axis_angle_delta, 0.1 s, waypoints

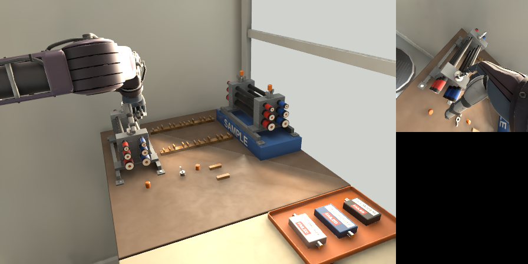R 478 -62 157, -10 -28 -96, 33 90 -29, 63, tips 13 -10 103, 16 94 102, 5 37 63, -9 33 56, -18 33 50. Base. Camera 197 -841 529, 49 75 -44, 82 -57 -7

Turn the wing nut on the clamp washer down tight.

position: 0.1 -1.8 -0.1; rotation: -0.20 -0.38 -0.90 0.4; gripper: 6.2; thumb: 0.0 0.0 0.0; index: -0.3 -0.3 0.1; middle: 0.0 0.0 0.0; ring: 0.0 0.0 0.0; little: -0.1 0.0 -0.1
base: 0.0 0.0 0.0
